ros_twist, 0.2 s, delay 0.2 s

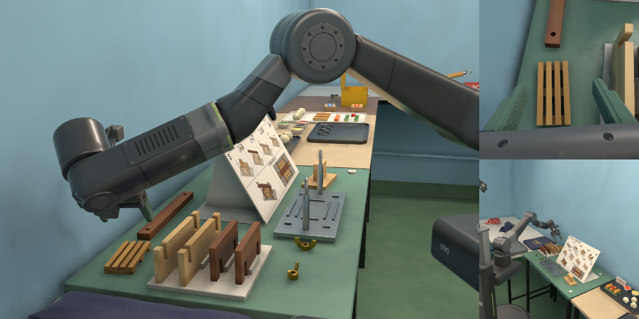R 755 -192 108, -19 -65 -73, -96 27 1, 74. Base. Camera 698 679 438, -17 -95 -26, -98 19 -3

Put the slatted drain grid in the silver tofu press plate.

twist: {linear: {x: 0.003, y: -0.018, z: -0.022}, angular: {x: 0.02, y: -0.04, z: -0.02}}
gripper: {position: 0.074}
cmd_vel: {linear: {x: 0.000, y: 0.000}, angular: {z: 0.00}}
